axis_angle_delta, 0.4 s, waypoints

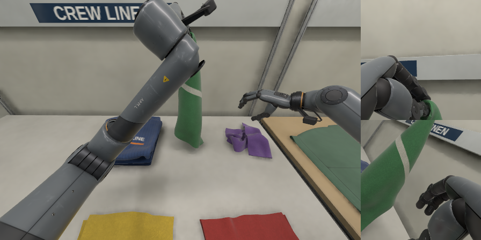R 571 -319 1048, 39 37 -84, 60 59 54, 52, tips 17 13 123, 27 81 124, 6 81 124, -16 81 121. L 631 -71 1308, 71 -50 -50, -69 -32 -65, 0, tips 15 -38 124, 24 -51 125, 6 -53 125, -13 -48 121. Base. Head -5 36. Camera 138 -7 1339, 81 -7 -59, -9 -100 0

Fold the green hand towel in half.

right position: 0.0 0.0 0.0; gripper: 5.2; thumb: 0.0 0.0 0.0; index: 0.0 0.0 0.0; ring: 0.0 0.0 0.0
left position: -0.4 0.1 0.8; rotation: -0.85 0.15 0.51 12.3; thumb: 0.9 -4.2 -2.4; index: -0.2 2.7 -1.4; middle: 0.0 1.4 -0.7; ring: -0.1 0.0 0.0
base: 0.0 0.0 0.0
head: 0.0 0.1
